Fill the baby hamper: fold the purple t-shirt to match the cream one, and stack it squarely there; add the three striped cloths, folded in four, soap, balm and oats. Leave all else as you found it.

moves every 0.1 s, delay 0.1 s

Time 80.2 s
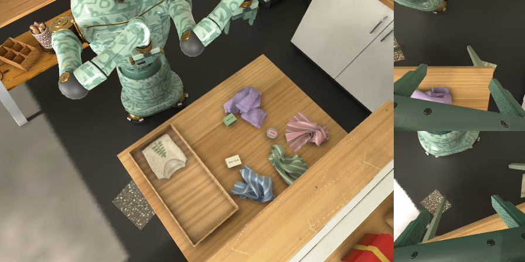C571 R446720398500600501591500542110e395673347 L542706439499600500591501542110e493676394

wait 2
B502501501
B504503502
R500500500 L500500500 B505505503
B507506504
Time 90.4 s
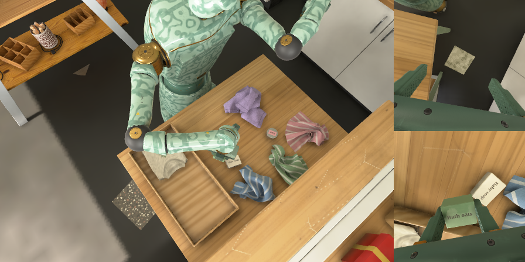C571 R522744304500600500593500462049e449689306 L617706445499600500579501561110e579676390

R503501482499513500500
R503502483500513500500
R503502484500513499500
R503502485499513499500
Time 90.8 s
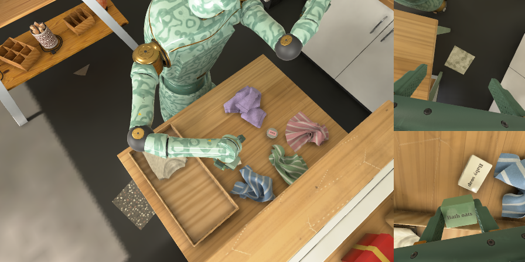C571 R523744296499600500583501445049e451689306 L617706445499600500579501561110e579676390

R502502487499513500500
R502503489500513500500
R502503492500513500500
R501504494500512500500
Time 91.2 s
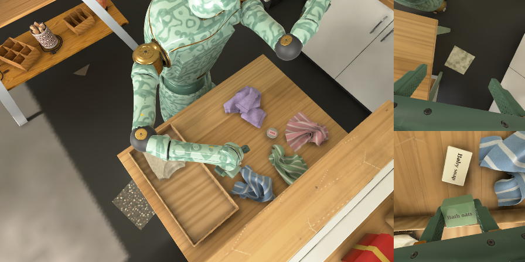C571 R524746290500600500569500428049e454691306 L617706445499600500579501561110e579676390

R501509497499508500500
R500514498
R500517499
R500515499500500499500
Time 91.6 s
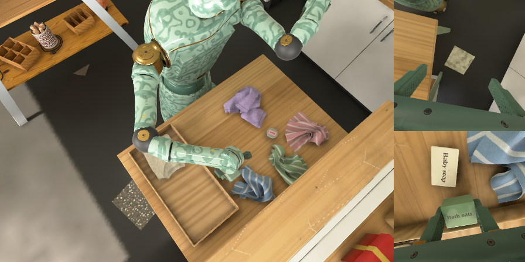C571 R524750288500600500562500421049e454693307 L617706445499600500579501561110e579676390

R499509500
R499502500
hold
hold
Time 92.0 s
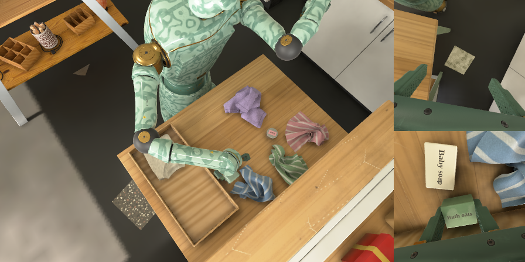C571 R524754288500600500562500421049e454695307 L617706445499600500579501561110e579676390

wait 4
R500500501
R500501501
R500503501
R500505501
R500505501
